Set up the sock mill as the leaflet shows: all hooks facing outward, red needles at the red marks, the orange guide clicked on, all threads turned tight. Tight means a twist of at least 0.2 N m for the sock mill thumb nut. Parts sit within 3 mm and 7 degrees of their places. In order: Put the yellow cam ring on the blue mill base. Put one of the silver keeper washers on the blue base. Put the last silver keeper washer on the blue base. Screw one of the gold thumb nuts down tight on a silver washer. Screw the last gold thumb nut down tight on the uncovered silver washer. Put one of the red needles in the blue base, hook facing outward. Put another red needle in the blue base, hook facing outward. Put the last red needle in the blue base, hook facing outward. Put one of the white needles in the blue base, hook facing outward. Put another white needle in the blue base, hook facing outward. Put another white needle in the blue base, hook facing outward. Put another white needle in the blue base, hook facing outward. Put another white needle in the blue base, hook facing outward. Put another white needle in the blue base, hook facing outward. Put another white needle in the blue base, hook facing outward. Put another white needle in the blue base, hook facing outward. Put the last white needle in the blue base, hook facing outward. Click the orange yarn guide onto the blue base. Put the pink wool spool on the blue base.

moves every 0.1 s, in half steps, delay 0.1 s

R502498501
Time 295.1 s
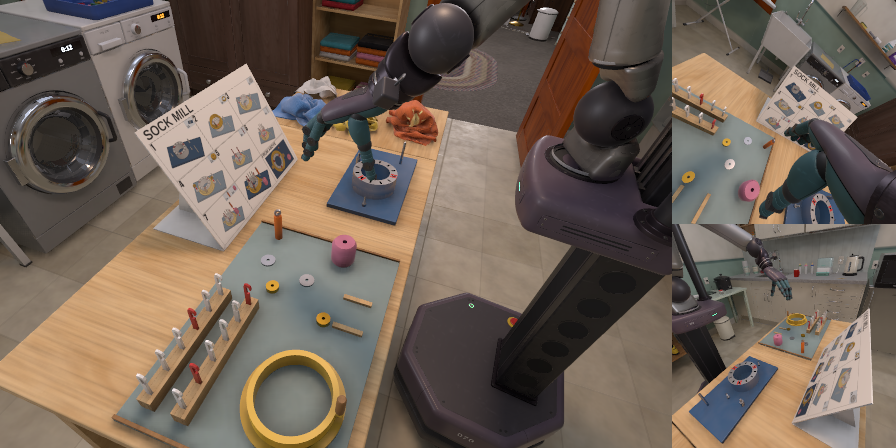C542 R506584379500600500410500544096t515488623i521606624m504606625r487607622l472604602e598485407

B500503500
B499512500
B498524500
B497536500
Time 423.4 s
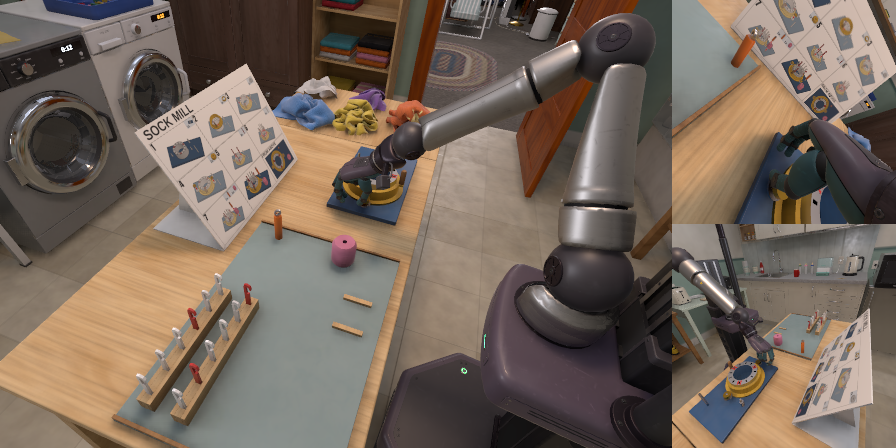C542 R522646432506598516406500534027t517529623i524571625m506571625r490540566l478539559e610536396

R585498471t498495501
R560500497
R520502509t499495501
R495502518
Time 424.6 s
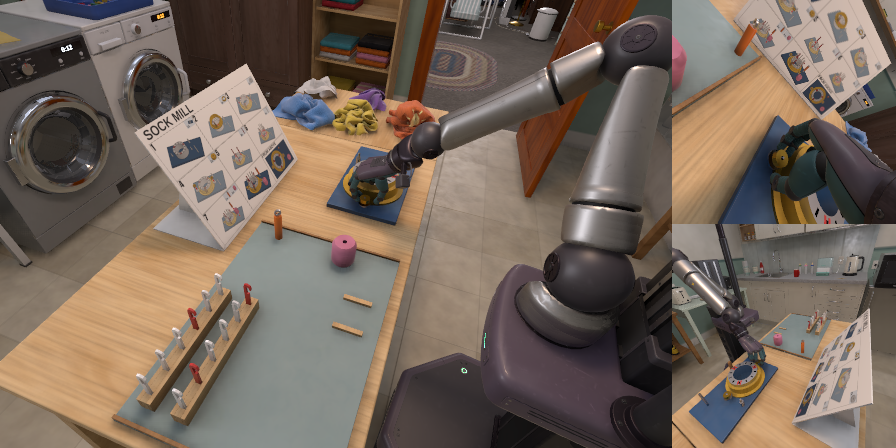C542 R530646436506599516406500534032t515523624i524571625m506569625r490540566l479539559e618539398

Rm500501500
Rm501503501
hold
hold
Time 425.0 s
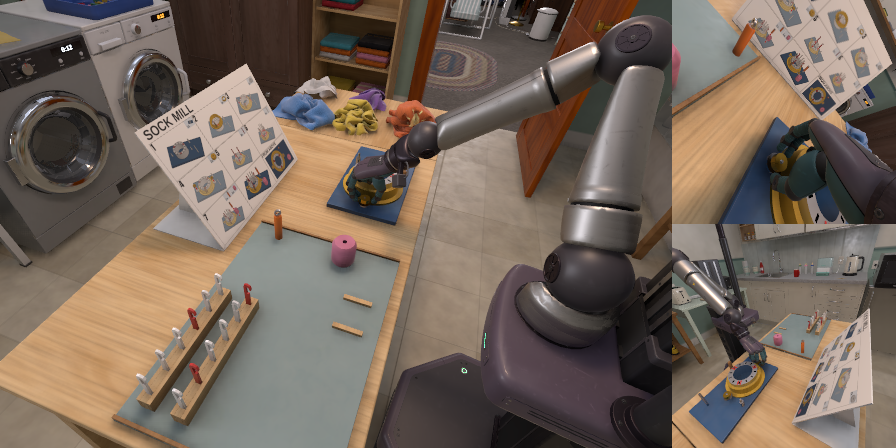C542 R529646436506598516406500534033t515523624i524571625m506570625r490540566l479539559e617539398

R493498507
R485498514
R484498506
R487498491
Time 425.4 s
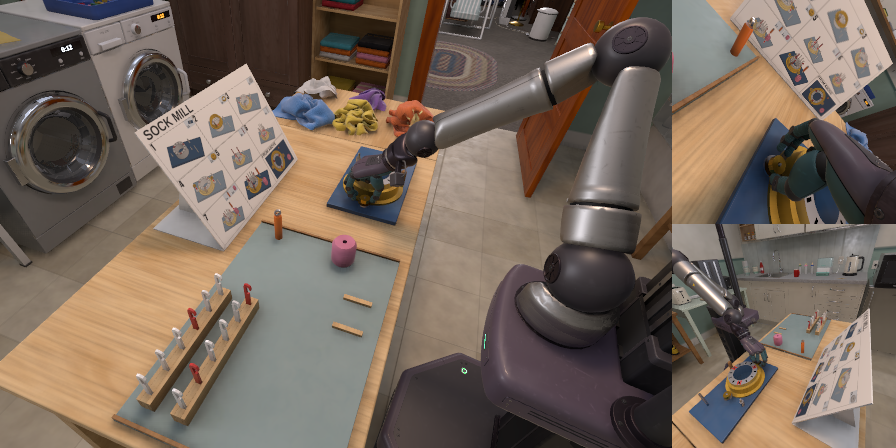C542 R527646438506599516406500534036t515520625i524571625m507571626r490540566l479539559e617540399

R485498483e482492495
R480498479t501505500e479494495
R476498486t502507500
R471498492t503510499
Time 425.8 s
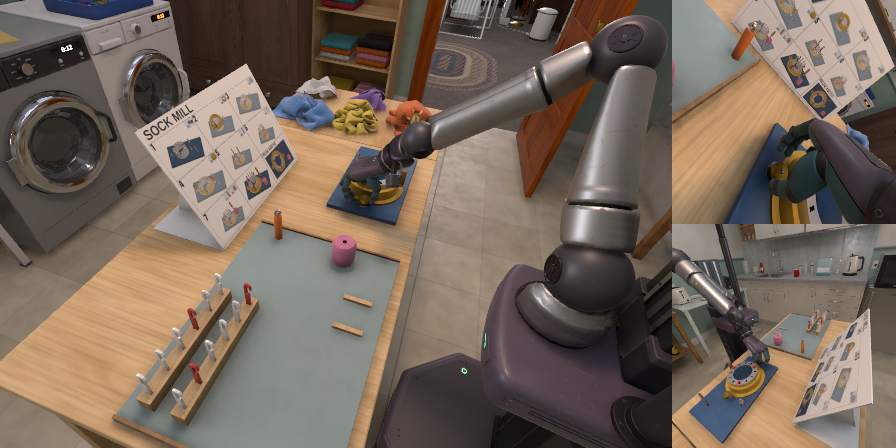C542 R525646436506598516406500534040t513516625i524571625m507571626r490540566l478539559e614539399

R468498500t503512499
R473500501t501515498
R501500477t498515498
R538498451t497510498
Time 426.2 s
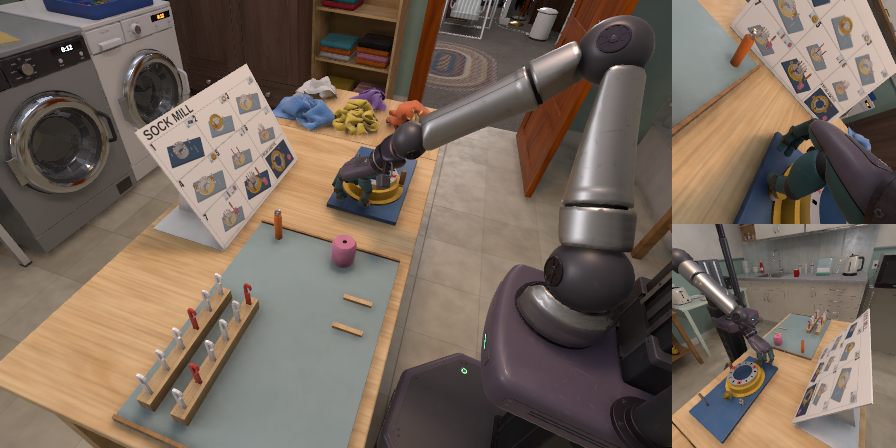C542 R520646435506599516406500534031t518525624i524571625m507571626r490540566l478539559e611540400

R573498450t498500500
R585498471t499494501
R558500496
R519500508t500495501
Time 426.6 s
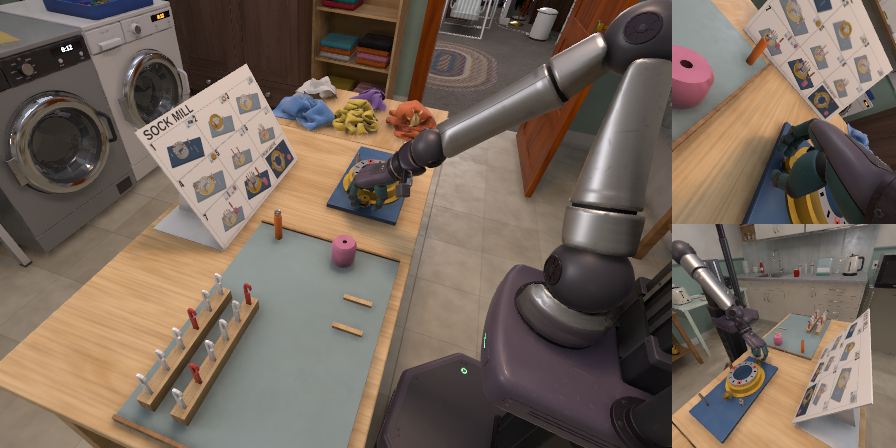C542 R532646428505598517406499533032t515525624i524571625m507573626r490540566l479539559e614532389

R495502518m499497499e515520527
R489502524m498496499
R492500529
R499500533
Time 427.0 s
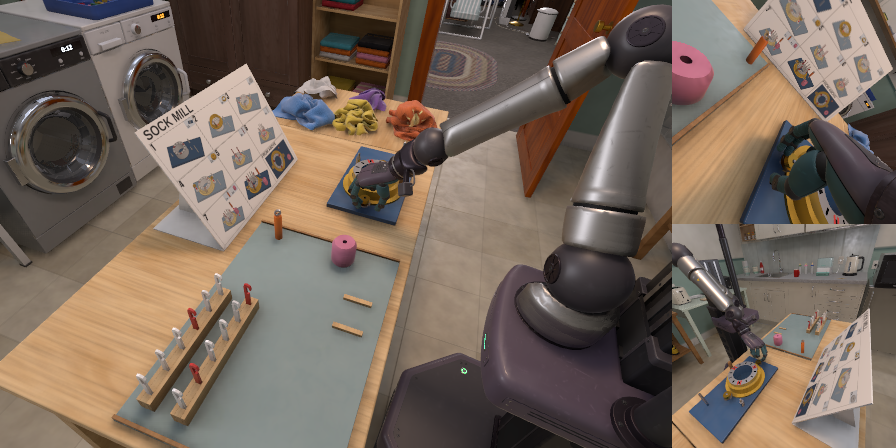C542 R530646430505599516405500533034t515523625i524571625m507573626r490540566l479539559e616535393

R503500534
R505500535m498495499
R490498532m499493498
R476498527
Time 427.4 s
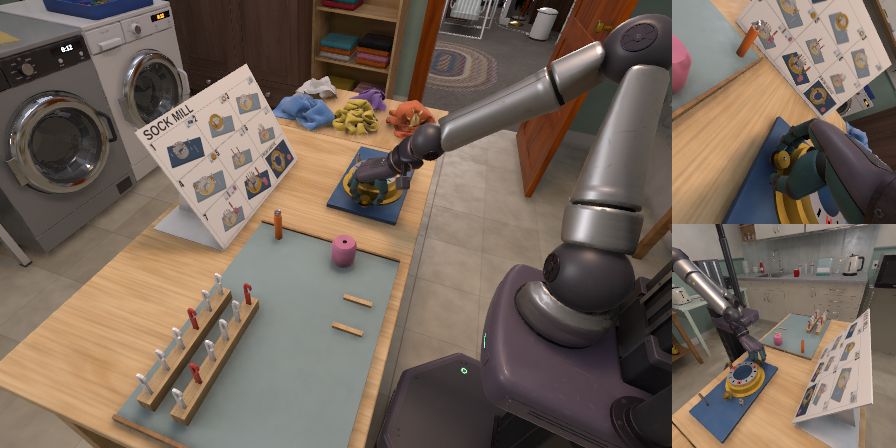C542 R530646436506599516406500534033t515523625i524571625m505570625r490540566l478539559e619539398

R472498510m500499500
R480498491m501502501
R482498480
R479498478t501504499
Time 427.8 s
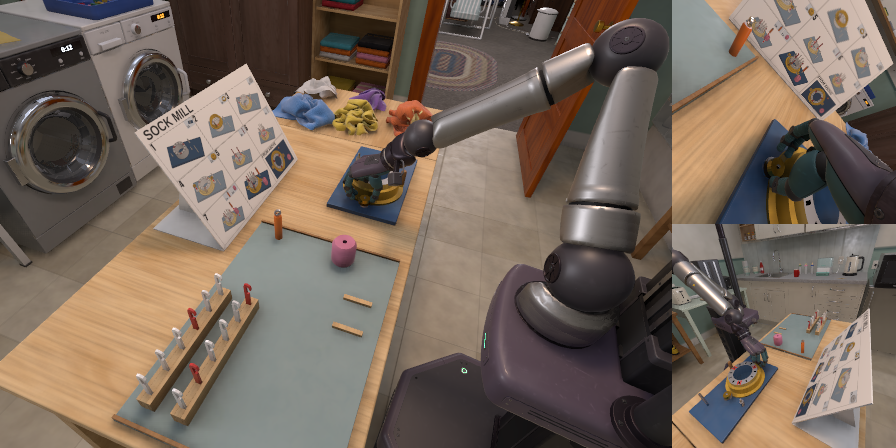C542 R527646437506598516406500534037t513519625i524571625m506570625r490540566l479539559e616539399

R474498485t502506499m500501500
R471498492
R467498499t503512499e483510515
R471498500t502515498e487510513
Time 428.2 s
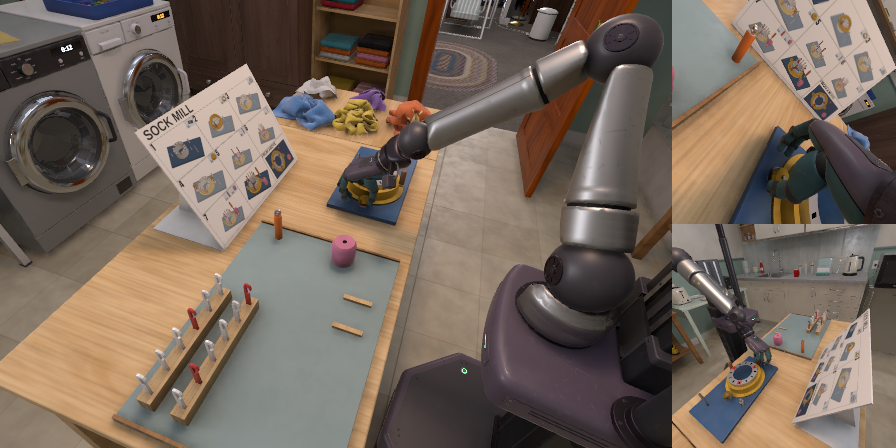C542 R522646435506599516406500534042t517514625i524571625m506571625r490540566l479539559e611539399

R500498476t499517498
R535498452t497513497
R571498449t498503499
R585498471t499495501
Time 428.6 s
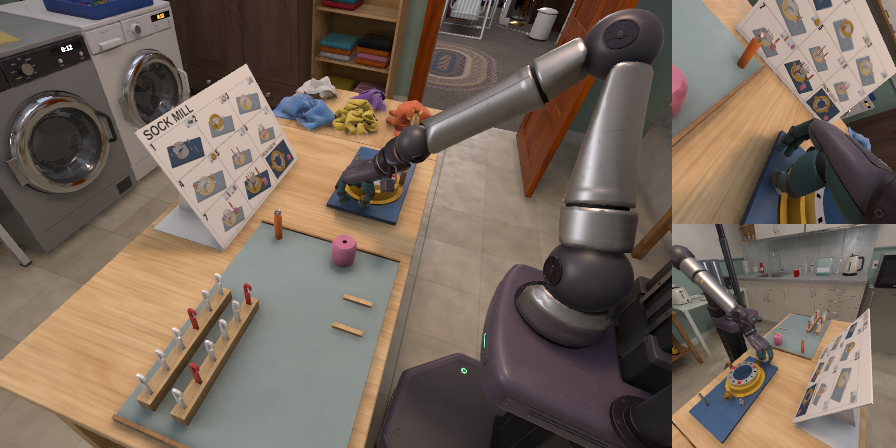C542 R526646429506598516406500534025t516531623i524571625m506571625r490540566l479539559e611534393

R560500497t499493502
R520500509t499494501
R495502518
R489502524m499496499
